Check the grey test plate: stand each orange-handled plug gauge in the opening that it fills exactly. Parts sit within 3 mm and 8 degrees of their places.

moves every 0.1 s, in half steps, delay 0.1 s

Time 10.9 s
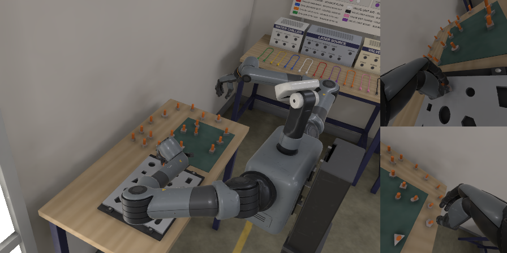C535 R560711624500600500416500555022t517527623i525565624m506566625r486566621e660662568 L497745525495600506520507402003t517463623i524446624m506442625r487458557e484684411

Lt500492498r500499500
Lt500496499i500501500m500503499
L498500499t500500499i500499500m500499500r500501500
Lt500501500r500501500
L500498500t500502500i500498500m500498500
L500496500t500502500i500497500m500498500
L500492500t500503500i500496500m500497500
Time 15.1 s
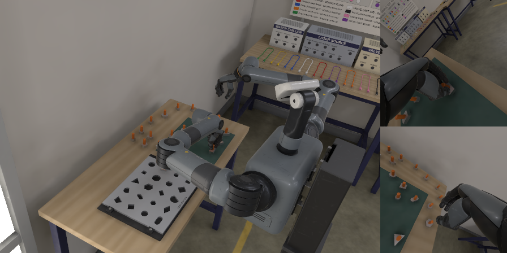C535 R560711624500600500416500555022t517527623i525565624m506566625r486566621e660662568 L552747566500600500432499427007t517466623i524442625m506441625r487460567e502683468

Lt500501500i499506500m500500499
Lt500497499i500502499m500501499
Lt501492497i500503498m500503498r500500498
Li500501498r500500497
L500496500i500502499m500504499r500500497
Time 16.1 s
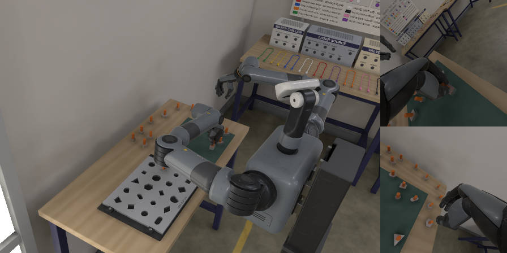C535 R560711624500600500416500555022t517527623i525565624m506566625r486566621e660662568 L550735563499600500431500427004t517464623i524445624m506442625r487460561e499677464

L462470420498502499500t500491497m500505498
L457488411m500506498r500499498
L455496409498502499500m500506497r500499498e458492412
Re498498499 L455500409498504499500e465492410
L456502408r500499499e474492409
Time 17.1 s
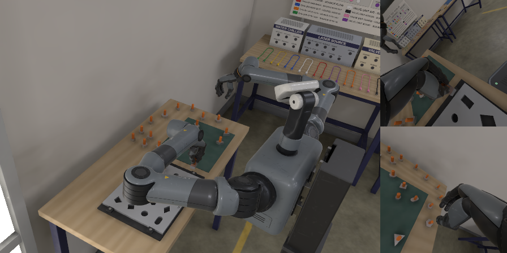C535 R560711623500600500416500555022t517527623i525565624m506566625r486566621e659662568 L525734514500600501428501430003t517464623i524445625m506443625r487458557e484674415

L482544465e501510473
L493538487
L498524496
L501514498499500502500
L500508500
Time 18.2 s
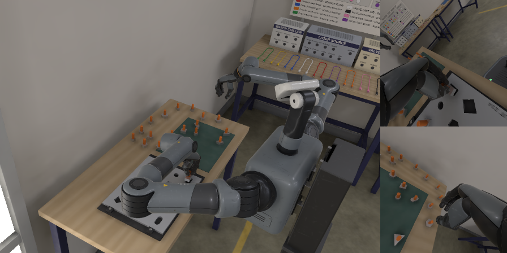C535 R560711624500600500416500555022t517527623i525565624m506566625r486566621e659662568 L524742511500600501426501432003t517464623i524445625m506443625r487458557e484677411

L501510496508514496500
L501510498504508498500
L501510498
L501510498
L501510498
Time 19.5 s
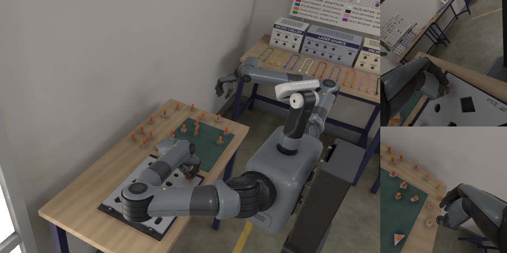C535 R560711624500600500416500555022t517527623i525565624m506566625r486566621e659662568 L525746510502600505421505439006t517465624i524445625m506441625r487458557e484680411

Lt500502500i500498500m500498500
L497494500t500502500i500497500m500498500
L498476499t500506500i501492500m500494500r500501502
L496460505500496500500t500506500i501491500m500494500r500501505
L478460534498478499500r500501505e497476513
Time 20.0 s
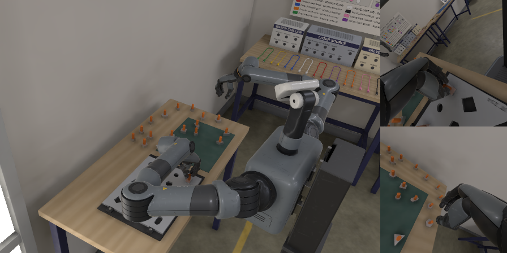C535 R560711624500600500416500555022t517527623i525565624m506566625r486566621e659662568 L524741511502600505422505438017t517471624i525437625m506436625r487459559e484679410

L457470566498460499500r500501506e496480530
L443484583498452499500r500501505e496488543
L439494587498450499500
L441498589498450499500r500500502
L441500589500450500500
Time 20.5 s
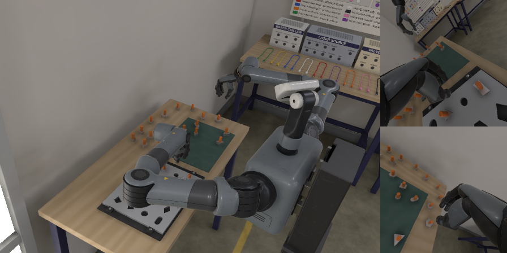C535 R560711624500600500416500555022t517527623i525565624m506566625r486566621e659662568 L510737532502600503455503411022t517472624i525434625m506434625r487460566e483676423

L439500587499450502500
L439500587499448502500e510500570
Re502504501 L441500589499448502500e514500571
L440500590500450503500e521508576
L438502589500450503500e527510584
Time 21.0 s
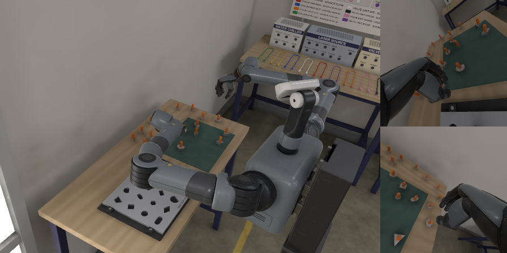C535 R560711624500600500416500555022t517527623i525565624m506566625r486566621e660662568 L493737556501600501502501400022t517473624i525434625m506434625r487460566e487677442

L438500589500448503500e536508589
L439498587500448503500e548508590
L441500586500450503500e563512597
L451504573502458504500e568514591
L465512556502468504500e569516574
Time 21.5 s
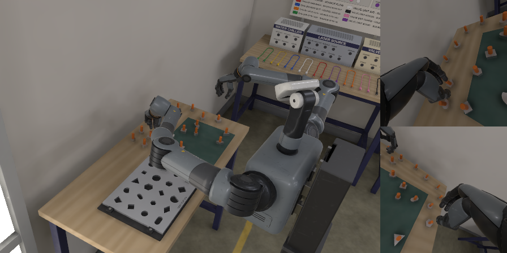C535 R560711624500600500416500555022t517527623i525565624m506566625r486566621e660662568 L477738580501600500548499412022t517473624i525434625m506434625r487460566e501679468

L480510530502480504500
L494510508
L496508499
hold
hold
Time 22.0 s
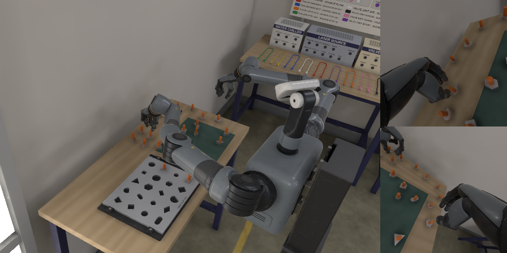C535 R560711623500600500416500555022t517527623i525565624m506566625r486566621e660662568 L475740583500600500553500415022t517473624i525434625m506434625r487460566e508681474

hold
hold
L501500498
hold
L500502500
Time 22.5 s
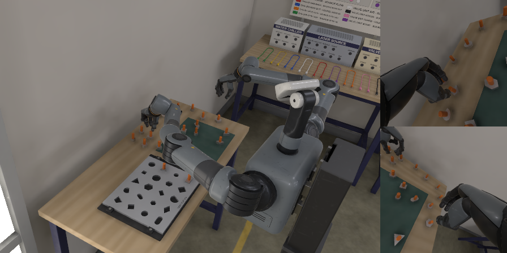C535 R560711624500600500416500555022t517527623i525565624m506566625r486566621e660662568 L475740583500600500553500415022t517473624i525434625m506434625r487460566e507681474

L503514500
L507528501t500498500i500502500m500502500
L506534499498502499500t500496499m500502499
L500530500t500498500i500502500m500502500
L500522500500500500500t500496500i500505500m500505500
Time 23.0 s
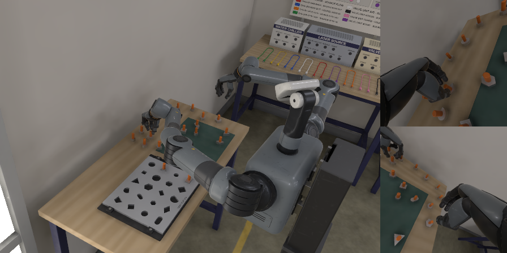C535 R560711624500600500416500555022t517527623i525565624m506566625r486566621e660662568 L476747583500600499552499415017t517470623i525436625m506436624r487460566e509685475

L500512500
Lt500496500i499505500m500505500
Lt500496500i499505500m500505500
Li499505500m500505500
Lt500496500i499506500m500501500
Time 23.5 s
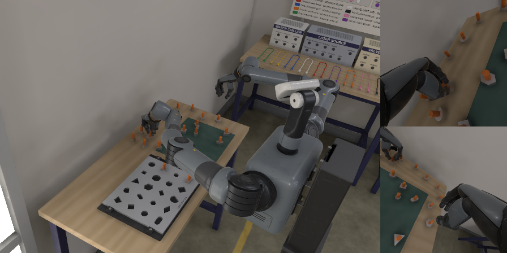C535 R560711624500600500416500555022t517527623i525565624m506566625r486566621e660662568 L476748583500600500553500415007t517466624i524443625m506442625r487460566e510686475

Lt500499499i500502499m500501499
Lt500495498i500502498m500503498r500500499
Lt501491497i500504498m500506498r500500497
Lt501492498i500503499m500504498
Lr500500497
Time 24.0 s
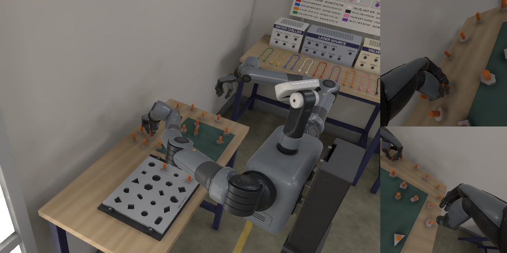C535 R560711624500600500416500555022t517527623i525565624m506566625r486566621e660662568 L476748583500600500553500415004t517465623i524444625m506443625r487460564e510686475

Lr500500497
hold
L500498497r500500497
hold
Lr500499497
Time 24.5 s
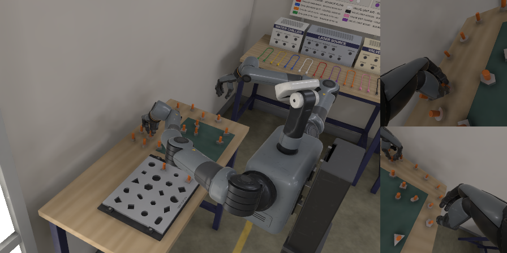C535 R560711624500600500416500555022t517527623i525565624m506566625r486566621e660662568 L476748583500600500553500415004t517465623i524444625m506443624r487460560e509686475

hold
hold
L500476500r500499499
L500452497500504500500
L497434482500518500500
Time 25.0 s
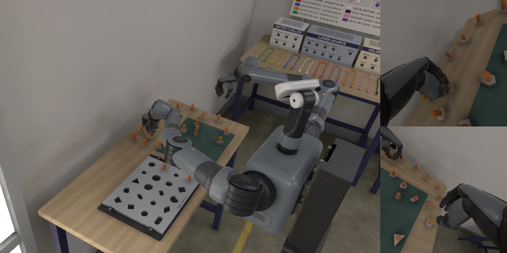C535 R560711624500600500416500555022t517527623i525565624m506566625r486566621e660662568 L476743583500600500552500414004t517465623i524444625m506443624r487458557e508683473

L493432461500532500500i500504499r500499499
L486446437501536498500t501492497m500505498e432464422
L484470418500538497500t501491497i500505498
L482488408498538499500
L483498406498538499500
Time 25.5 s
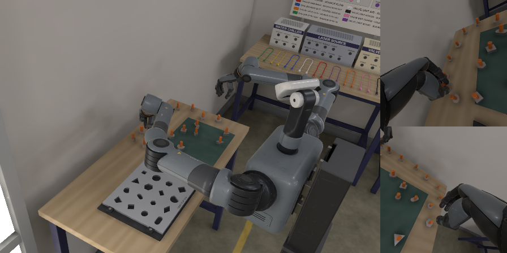C535 R560711624500600500416500555022t517527623i525565624m506566625r486566621e659662568 L472731565499600501521501402004t517464623i524445624m506443624r486457556e491677452

L483500406497538497500
L483502406497540497500
L482502408498540499500
L482502408500538497500
L483502406497538497500e491500436
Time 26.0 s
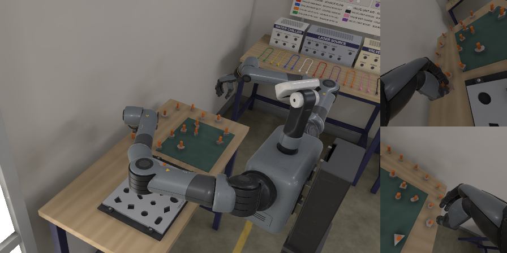C535 R560711624500600500416500555022t517527623i525565624m506566625r486566621e660662568 L468731540499600501485501401004t517464623i524445624m506443624r486457556e484678430

L483500406497538497500
L482500408498538499500
L482502408498538499500
L483502406497540497500
L483500406497540497500
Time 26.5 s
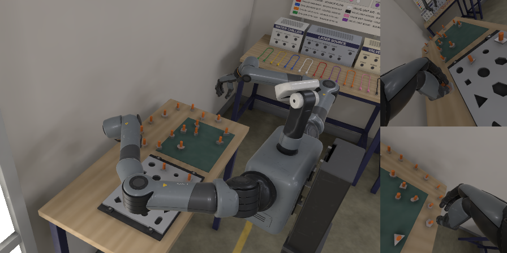C535 R560711624500600500416500555022t517527623i525565624m506566625r486566621e660662568 L462731513499600500448500415004t517464623i524445624m506443624r486457556e484680414

L482500408500538497500e504500460
L482500408500538497500e506496461
L483500406498538499500e504494470
L483504406498538499500
L482508408498538499500
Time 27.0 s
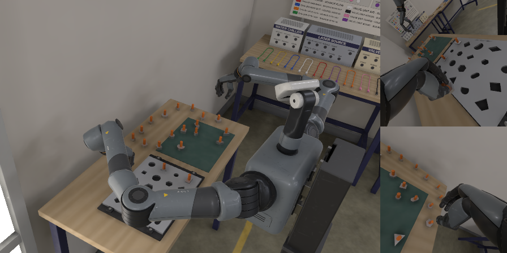C535 R560711624500600500416500555022t517527623i525565624m506566625r486566621e660662568 L458731490499600501423500436004t517464623i524445624m506443624r486457556e485679404

L484518412497538497500
L489534434497534497500
L492544460498526499500
L497538482497514500500
L499526494
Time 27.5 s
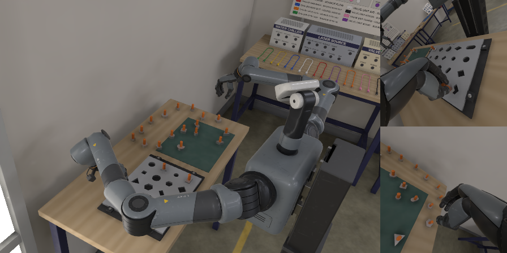C535 R560711624500600500416500555022t517527623i525565624m506566625r486566621e660662568 L455739475500600500409500458004t517464623i524445624m506443624r486457556e486682401

L502514501
L502508501500500500500
hold
hold
hold
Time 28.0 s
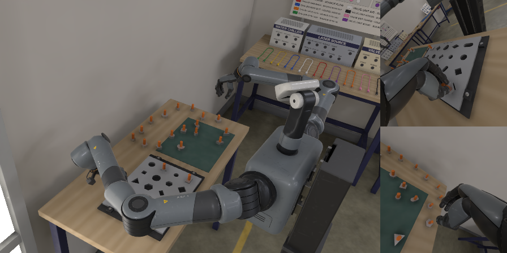C535 R560711624500600500416500555022t517527623i525565624m506566625r486566621e660662568 L455742475500600500409500458004t517464623i524445624m506443624r486457556e486683402

L501502498501502498500
L504506498505504497500
L504508498509504495500
L503510497e501498496
L501510498
L500510500
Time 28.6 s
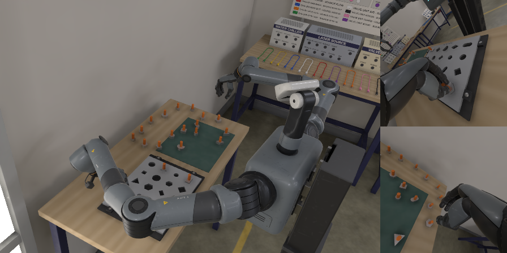C535 R560711624500600500416500555022t517527623i525565624m506566625r486566621e660663568 L456744475503600504408504460004t517464623i524445624m506443624r486457556e486684401

L502512501
L500510500
hold
hold
L500504500
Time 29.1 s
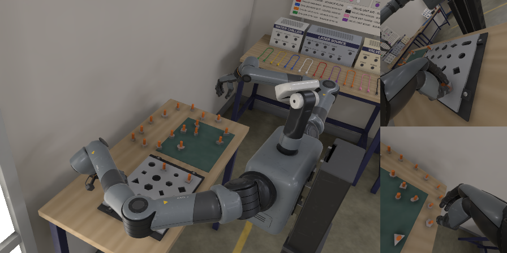C535 R560711624500600500416500555022t517527623i525565624m506566625r486566621e660663568 L456745475503600505408504460004t517464623i524445624m506443624r486457556e486685401

hold
Lt501494498i500502499m500504498
Lt500499500i500501500m500501500
L500502500t500501500i500499500m500499500
L500500500t500501500i500499500m500498500
L498498499t500502500i500498500m500498500
Lt500502500i500497500m500497500
L500490500t500506500i501491500m500492500r500501502
L502472501m500493500r500502506
L502460510500492500500m500496500r500503507
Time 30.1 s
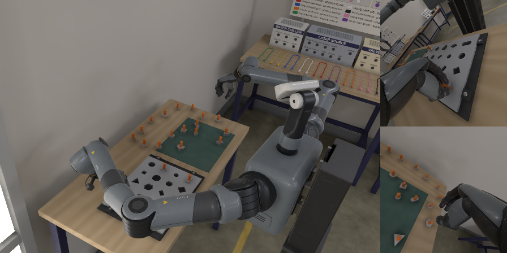C535 R560711624500600500416500555022t517527623i525565624m506566625r486566621e660663568 L456744475503600504408504460016t517470623i525438624m506436625r487458558e486684401

L507466536498470499500r500501506
L511478563498452499500r500500504
L512490577498446499500r500500503
L512496580498444499500e498492506
L512498580498442499500e498488506
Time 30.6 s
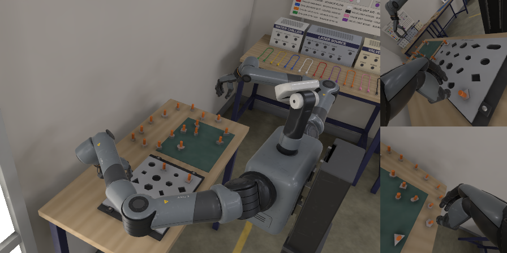C535 R560711624500600500416500555022t517527623i525565624m506566625r486566621e660663568 L458737489502600503428504431022t517472623i525434624m506434625r487460566e486681401

L512500580500442500500
L512500580502444501500
L514500578500444500500
L512498580500442500500
L512500580502442501500
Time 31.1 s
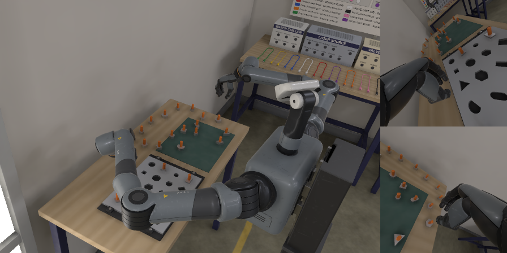C535 R560711624500600500416500555022t517527623i525565624m506566625r486566621e660663568 L461737510502600501474502403022t517472623i525434624m506434625r487460566e485679406

L515500579502444501500
L515500579502444501500
L514500581500444500500e495498563
L514500581499444502500
L514500581500444503500
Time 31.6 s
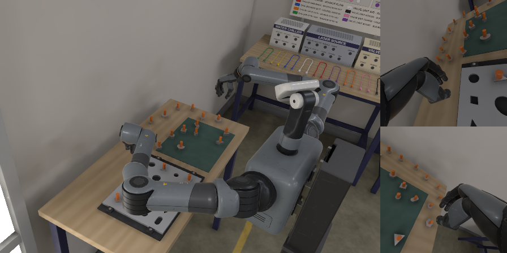C535 R560711624500600500416500555022t517527623i525565624m506566625r486566621e660662568 L465737532502600501528500404022t517472623i525434624m506434625r487460566e483679422

L514500581500442503500
L512500580500442503500
L512500580500442503500
L512502580499444504500e538506608
L512502577499446504500e549500614
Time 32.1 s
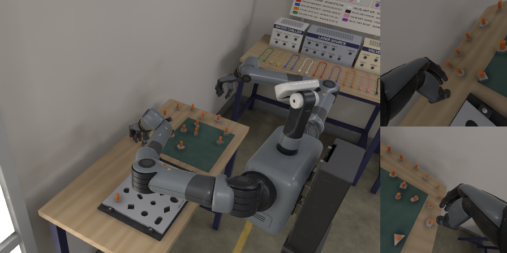C535 R560711624500600500416500555022t517527623i525565624m506566625r486566621e660662568 L468737554502600501573499432022t517472623i525434624m506434625r487460566e489683448

L511506568500450503500
L510512552500458503500
L504510527500476503500
L499508507
L498506499
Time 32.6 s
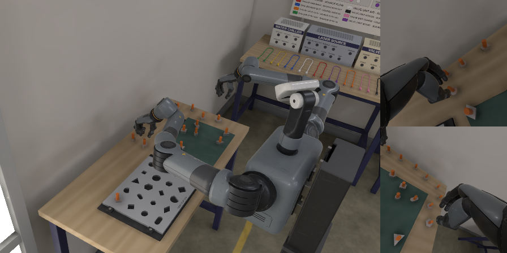C535 R560711624500600500416500555022t517527623i525565624m506566625r486566621e660663568 L470740567500600500592500461022t517472623i525434624m506434625r487460566e500684466

hold
hold
hold
hold
L498512499
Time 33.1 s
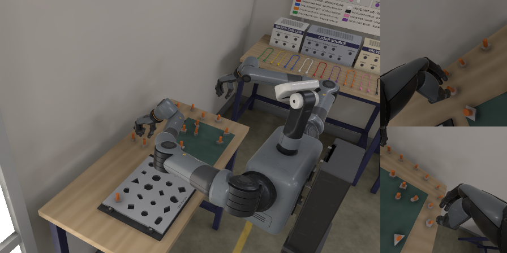C535 R560711624500600500416500555022t517527623i525565624m506566625r486566621e660663568 L470740567500600500592500461022t517472623i525434624m506434625r487460566e500685466

L496526499t500498500i500502500m500502500
L497532500i500501500
L498528499t501494499i500502500m500503499r500500498
L501520498t500497500i500503500m500504500r500500501
L500510500i500504500m500505500r500500501
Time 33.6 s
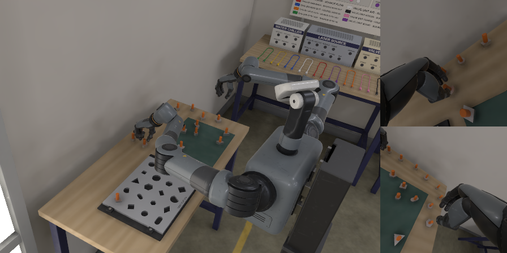C535 R560711624500600500416500555022t517527623i525565624m506566625r486566621e660663568 L470747567500600500592500461015t517468623i525437624m506437624r487460565e501688466

Lt499499501i500504500
Lt500498501i500504500m500505500
Lt500497500i500504500m500505500
Lt500495500i500504500m500505500
L501500498t500499500i500504500m500499500
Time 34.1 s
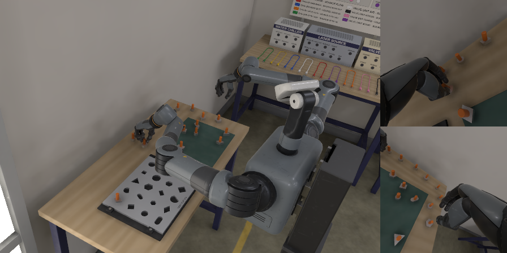C535 R560711624500600500416500555022t517527623i525565624m506566625r486566621e660663568 L470748567500600500592500461008t517467624i524442624m506443625r487460567e502689466

Li500505500
Lt500497499i500501500m500503499
Lt501492498i500501499m500506498r500500499
Lt501490497i500502498r500500497
hold
